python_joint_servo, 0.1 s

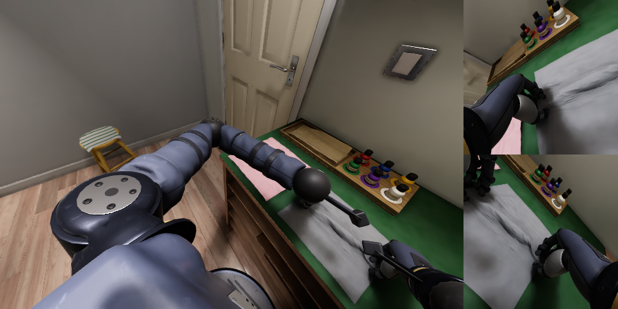R joints 87 55 -104 142 -141 83 -85, 409 -166 16, 0 0 -100, 100 -3 0, 18, tips 15 29 125, 21 57 126, 4 67 126, -12 60 122, -28 63 110. L joints 73 28 -86 123 38 -94 86, 461 30 16, 0 0 -100, -100 7 0, 23, tips 15 -28 124, 21 -62 126, 4 -70 126, -13 -62 121, -28 -60 109. Torso joints 576. Base. Camera 110 54 489, 52 47 -72, 67 -74 0
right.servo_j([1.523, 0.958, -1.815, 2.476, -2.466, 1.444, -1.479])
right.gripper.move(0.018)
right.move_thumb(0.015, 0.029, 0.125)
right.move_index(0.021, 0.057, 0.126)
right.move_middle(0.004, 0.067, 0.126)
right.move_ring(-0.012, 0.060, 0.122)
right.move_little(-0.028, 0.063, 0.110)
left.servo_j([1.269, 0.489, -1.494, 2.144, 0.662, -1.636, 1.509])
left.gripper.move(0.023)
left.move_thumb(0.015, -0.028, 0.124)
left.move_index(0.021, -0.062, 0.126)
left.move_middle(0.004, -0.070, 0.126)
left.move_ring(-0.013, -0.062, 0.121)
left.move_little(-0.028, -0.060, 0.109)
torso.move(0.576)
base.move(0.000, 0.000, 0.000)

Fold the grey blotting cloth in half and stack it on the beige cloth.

right.servo_j([1.523, 0.962, -1.819, 2.488, -2.465, 1.449, -1.483])
right.gripper.move(0.008)
right.move_thumb(0.015, 0.034, 0.125)
right.move_index(0.021, 0.050, 0.126)
right.move_middle(0.004, 0.062, 0.125)
right.move_ring(-0.012, 0.055, 0.122)
right.move_little(-0.027, 0.057, 0.110)
left.servo_j([1.266, 0.489, -1.495, 2.155, 0.664, -1.644, 1.516])
left.gripper.move(0.014)
left.move_thumb(0.015, -0.032, 0.124)
left.move_index(0.021, -0.055, 0.126)
left.move_middle(0.004, -0.064, 0.126)
left.move_ring(-0.013, -0.058, 0.121)
left.move_little(-0.027, -0.055, 0.109)
